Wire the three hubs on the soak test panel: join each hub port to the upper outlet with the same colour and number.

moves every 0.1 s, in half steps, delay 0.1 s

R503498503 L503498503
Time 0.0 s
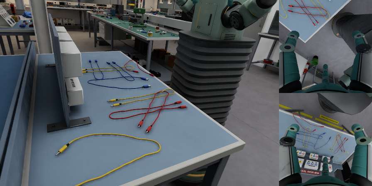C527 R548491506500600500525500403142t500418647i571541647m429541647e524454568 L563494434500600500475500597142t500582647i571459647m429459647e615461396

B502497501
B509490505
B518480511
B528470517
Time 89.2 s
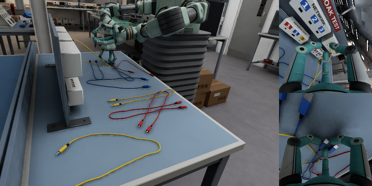C527 R457595540500600500591500541024t500479632i518511633m484509629e446518608 L450542475405511472490401497025t500521646i518490647m482490647e532514430

Rm497503505
Rm496504506
hold
Rm495505507
Rm494505508
Rm494506508
Rm493506509
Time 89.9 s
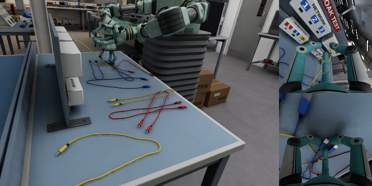C527 R457595540500600499591500541024t500479632i518511633m484508629e446519608 L450542474405511472490401497025t500521646i518490647m482490647e532514430

Rm493507509
Rm492507509
R505508504m491508509
R505502504
R505494504m490509510
R505484504
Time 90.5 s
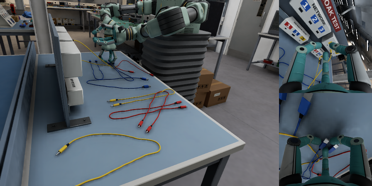C527 R457594540500600499591500541024t500479632i518511633m484509631e446518608 L450543475405511472490401497025t500521646i518490647m482490647e532514430

R505478504m490509508
R504478502
R502480501m501498498
R502486501m506494494
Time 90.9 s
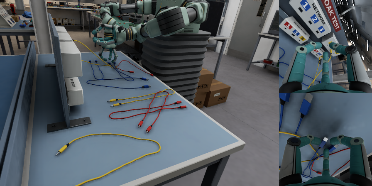C527 R457591540500600500591500541032t500479632i518511633m475518640e446516608 L450543475405511472490401497025t500521646i518490647m482490647e532514430

Rm507494494
Rm504496496
Rm502498498
hold
hold
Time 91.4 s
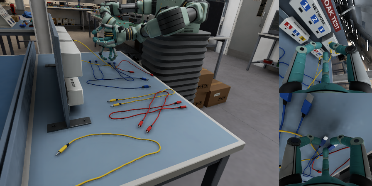C527 R457590540500600500591500541026t500479632i518511633m482511633e446515608 L450543475405511472490401497025t500521646i518490647m482490647e532514430

R501498509500502500500
R498502519
R494512530500504500500
R493522532
R496528520
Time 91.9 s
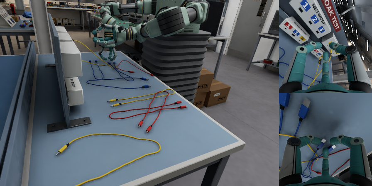C527 R456592544500600500592500540026t500479632i518511633m482511633e446516610 L450543474405511472490401497025t500521646i518490647m482490647e532514430

R503528503
R508518486
R512508477
R513502475
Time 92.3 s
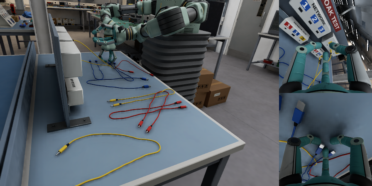C527 R456596544500600500592500540025t500479632i518511633m483510632e446519612 L450542475405511472490401497025t500521646i518490647m482490647e532514430

R513502480
R508500486m498501502
R506498492m499501501
hold
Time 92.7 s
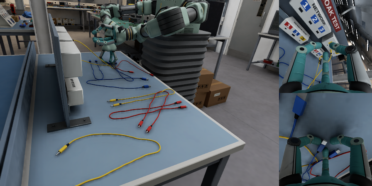C527 R458596540500600500592500540026t500479632i518511633m482510633e446520608 L450543474405511472490401497025t500521646i518490647m482490647e532514430

hold
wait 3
R502498501t500505501i495497500m505497500
R502500501
Rt500505500m505497499
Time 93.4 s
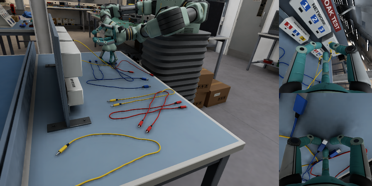C527 R458596540500600500592500540024t500480633i517510633m483510633e446520607 L450543475405511472490401497025t500521646i518490647m482490647e532514430

Rt500499499i495497499m501499499
Rt500501498i497498497m503497497
Rt500505497i493496495m507495495
Rt500509495i491494493m510494493
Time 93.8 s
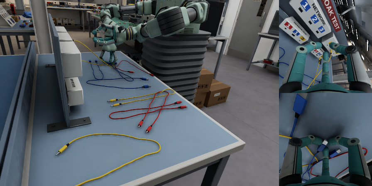C527 R458597540500600500592500540017t500482632i513508633m486508633e446520607 L450543475405511472490401497025t500521646i518490647m482490647e532514430

hold
Rm506494496
Ri493493494m503493497
Rm502493498
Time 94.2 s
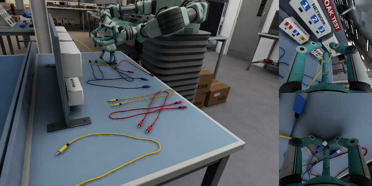C527 R458597540500600500592500540012t500483632i511508632m492508630e446520607 L450543475405511472490401497025t500521646i518490647m482490647e532514430

Rt500508495
hold
R502496501i494492494m501492497
R502492501
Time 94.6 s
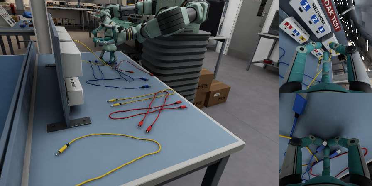C527 R458597540500600500592500540012t500483632i511508632m492508630e446520607 L450543475405511472490401497025t500521646i518490647m482490647e532514430

R502484501
R502464501
R502440501m500492498
R502406501
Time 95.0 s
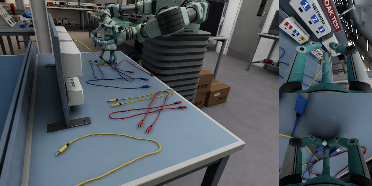C527 R458595540500600500592500540012t500483632i511507632m492508630e446518607 L450543475405511472490401497025t500521646i518490647m482490647e532514430

R500382500
R491372492500494500500
R477378482499482502500
R465400470499454502500t500507496i498494497m497495500
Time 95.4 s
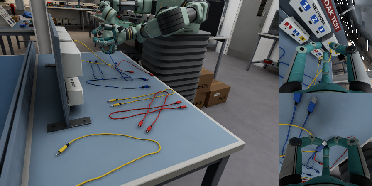C527 R457576539500600500592500540012t500482632i511507631m491507631e445507608 L450542475405511472490401497025t500521646i518490647m482490647e532514430

R455422463500426504500
R447444456501406507500t500508495
R441454451501398509500t500508495m502494497 L502498505
R436458446502398510500t500507495i497499498m507493494 L501496518499500502500
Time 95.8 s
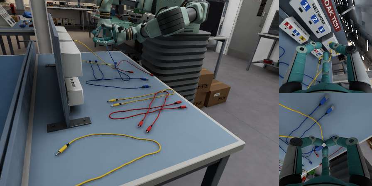C527 R450561533498600499571502571012t500485631i510502630m486507633e446494603 L450543475405511472490401497025t500521646i518490647m482490647e532514430

R434460446503398508500i496499498m509491493 L499496539
R436462446503404508500m509491492 L495496567
R440466452503412508500i497499498 L493498593
R451472462503426508500 L493496597499500502500e432548567
